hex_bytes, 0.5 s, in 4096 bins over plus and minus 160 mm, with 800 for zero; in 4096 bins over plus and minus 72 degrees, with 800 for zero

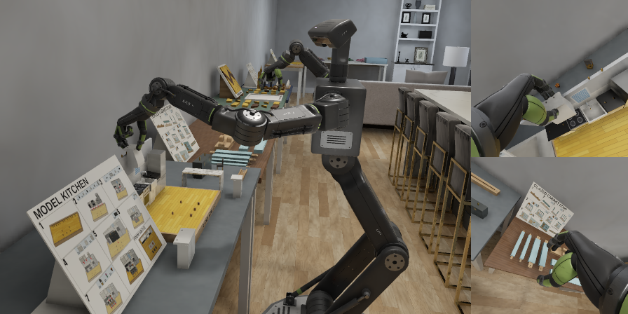R 179 280 2185, -1 100 1, -95 -1 33, 67, tips 15 5 125, 24 88 126, 6 88 125, -10 40 66, -22 39 59. L -320 382 1413, -3 100 2, 98 4 -17, 27, tips 15 -26 124, 24 -68 125, 6 -68 125, -10 -43 56, -22 -42 51. Base. Camera 598, 1 28 96, 100 -4 0

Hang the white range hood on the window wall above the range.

8008008008008008004AF8008008008008008008008008008008008008008008007FF7F281A7F5800800DF7800800800800800800800800800800800800800800800800800800
